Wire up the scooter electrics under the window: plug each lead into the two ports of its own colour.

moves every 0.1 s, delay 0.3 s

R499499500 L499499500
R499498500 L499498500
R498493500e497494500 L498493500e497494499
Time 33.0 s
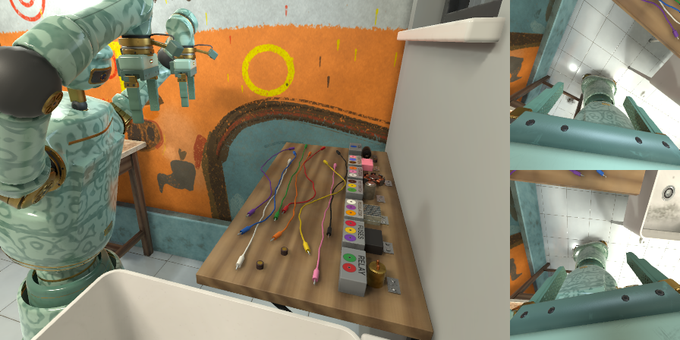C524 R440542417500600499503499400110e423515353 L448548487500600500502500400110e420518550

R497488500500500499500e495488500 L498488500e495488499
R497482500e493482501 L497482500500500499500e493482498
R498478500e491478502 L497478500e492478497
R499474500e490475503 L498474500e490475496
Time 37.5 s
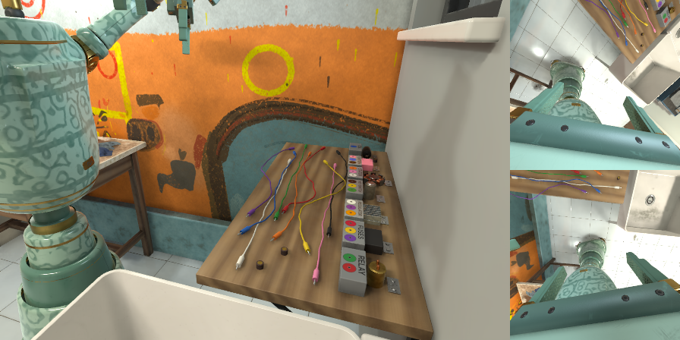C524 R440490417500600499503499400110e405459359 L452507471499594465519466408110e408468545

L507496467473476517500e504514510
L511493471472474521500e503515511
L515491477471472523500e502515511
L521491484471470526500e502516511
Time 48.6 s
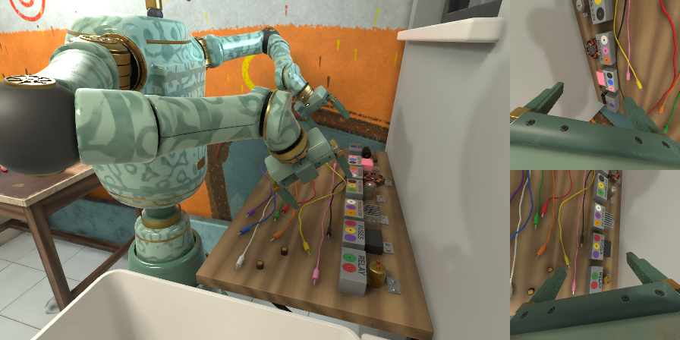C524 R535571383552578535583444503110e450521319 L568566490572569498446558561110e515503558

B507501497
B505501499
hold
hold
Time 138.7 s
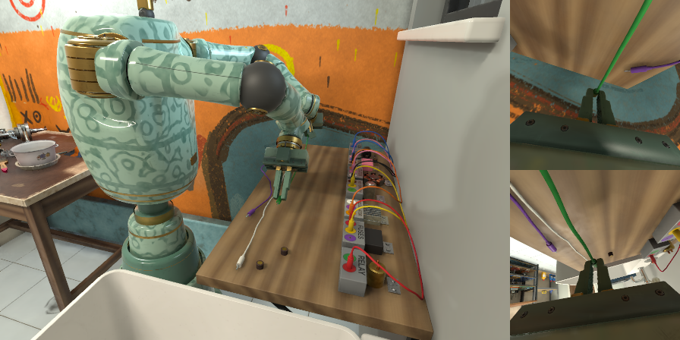C524 R517591412482573435593491464009e504520387 L558591551516574565402507517009e505516561

R524474462512519478500 L522475451477486491500
R526477461512519477500 L523478449477486491500
R526480461511518477500 L524481448476486491500
R526483463511518477500 L524484448476486490500
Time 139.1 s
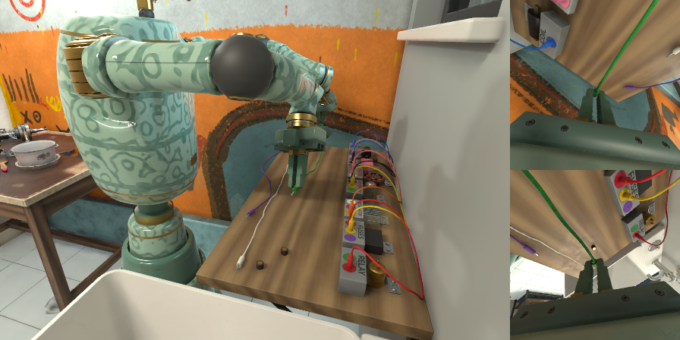C524 R526577398493588453573472437009e495511362 L565576533515590540403521491009e506508559

R527486465512519477500 L525487448476486490500
R527490470512519477500 L524490450477486490500
R527493474512519477500 L522493453477486490500
R525496479512518476500 L520496457476486490500e503507493
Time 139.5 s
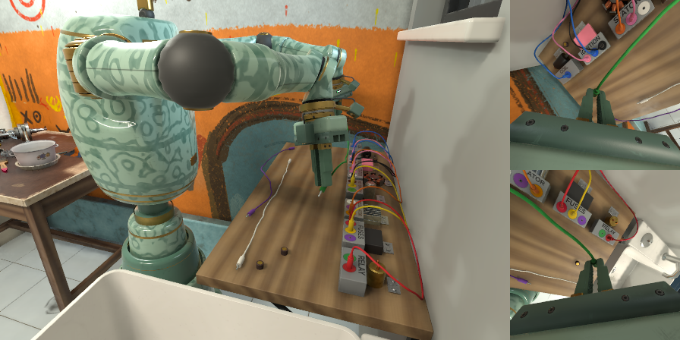C524 R537568382514594469541466415009e482511344 L576568510522597511411525462009e509507552

R523498484512518476500 L518499460476486490500e502510496
R520499488512518476500 L514499458476486490500
R518500491512519477500 L509501454476486490500
R514500494510515481500 L501500447480489492500
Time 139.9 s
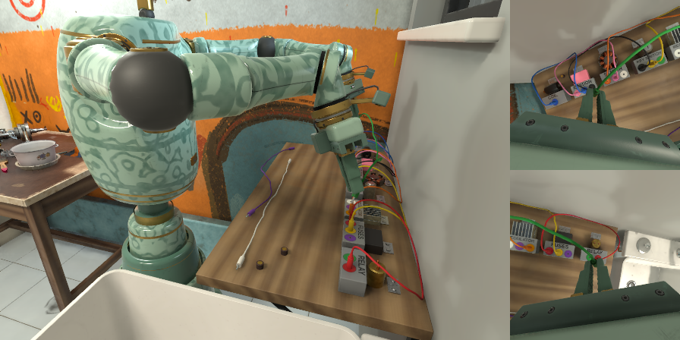C524 R549565370538590479504476403009e472515336 L586564490536592485425518437009e512510546

R507500498507510487500 L490501440487493494500
R502501500504505493500 L483501436493496497500e508502466
R500502501 L480502436e508499458
R496515503 L478514448e505505464
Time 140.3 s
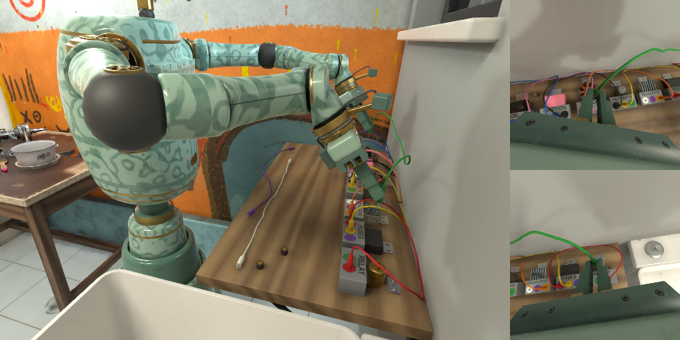C524 R557564365560577480474496404009e466520332 L590564470552578465441503419009e513515543

R488537505 L476536469e501518480
R481551507499500500500 L475550488e498528495
R478552508 L476552501e496530505
R481544506 L480545505e496526506
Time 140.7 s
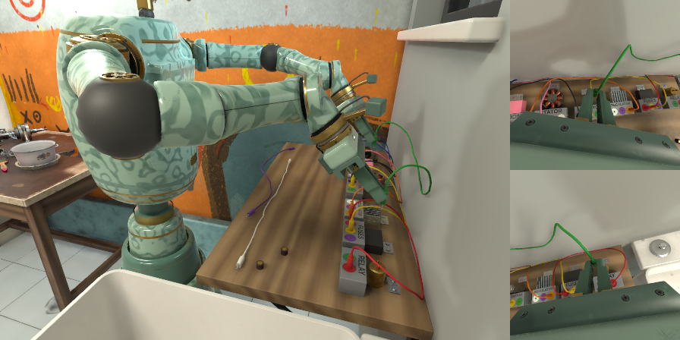C524 R557567366564574480470501405009e465522332 L582567444555575463444500417009e516517527

R489532504 L488533503e496519503
R496519501 L496519501
L499508501
R499501500
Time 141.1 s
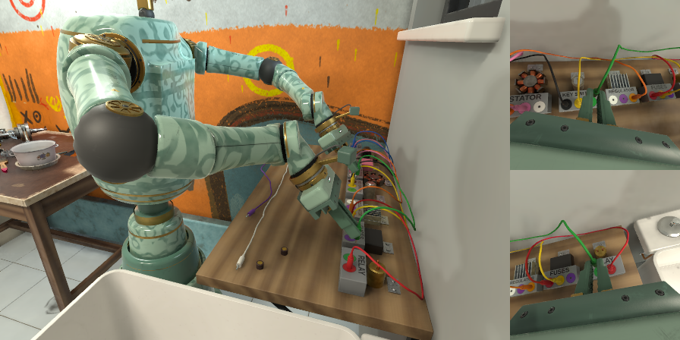C524 R549588369564574480470501405009e462530332 L572588442555575462444500417009e515528527

hold
hold
R500501501 L500501500500500499500
R500503502 L499502501
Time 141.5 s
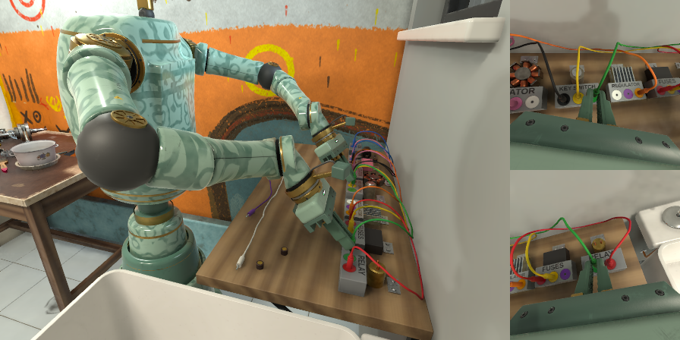C524 R548593369564574480470501405009e462532332 L571593442555575462444499417009e514531527

R499504502 L499503501
R499504501 L500504501
R499505500 L499505500
R500506500500500501500 L499506500
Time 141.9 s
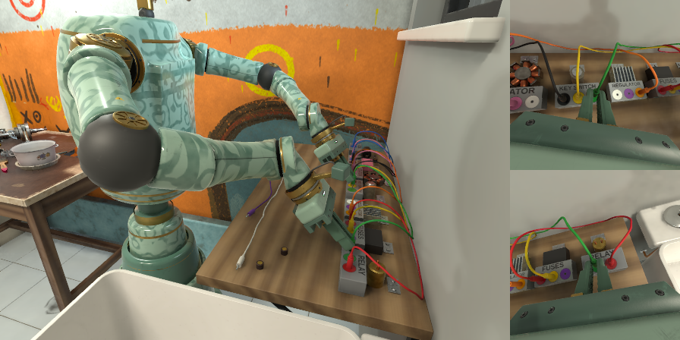C524 R548594369564574480470501405009e462532332 L571593442555574462444500417009e514532527

R500507500 L499507500501500501500
R499509501501500502500 L500510500
R499512501501500502500 L500513501501500502500
R499514501501500503500 L500514501502500502500
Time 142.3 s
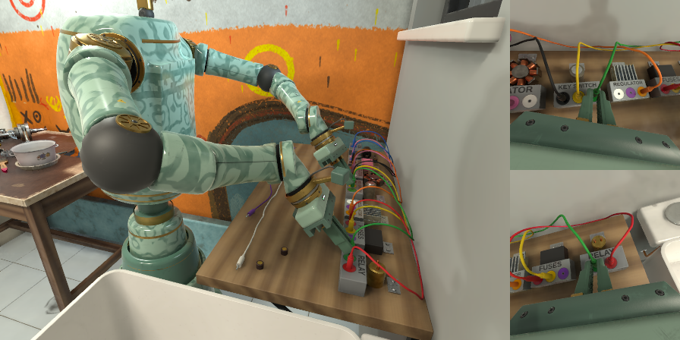C524 R548596369564575480469500405009e463533333 L571596442555574462444500417009e514533527

R499515501 L500516501502500503500
R499516501501500504500 L499515501502500503500
L499516501
hold
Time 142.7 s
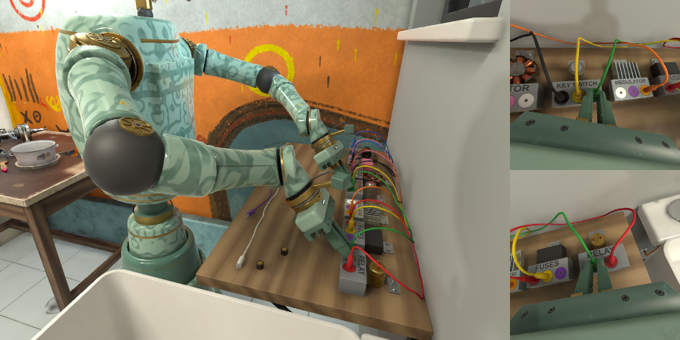C524 R548598369563575480469500405009e463534334 L571598442555575463444500417009e513535525

hold
R499510500502499503500 L500510500502500503500
R499504500501500502500 L500504500501500501500
R500501500501500501500 L500501500
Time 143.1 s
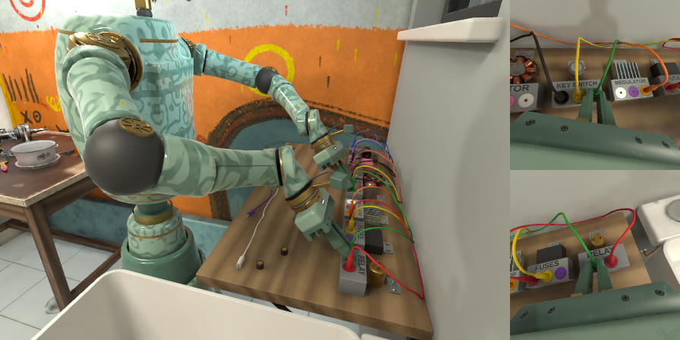C524 R548598369564574479469500405009e464535334 L571598442555574462444500417009e513535525

R500499500500500501510 L500499500500500500510
R500499500500500500509 L500498500500500500509
hold
L500499500
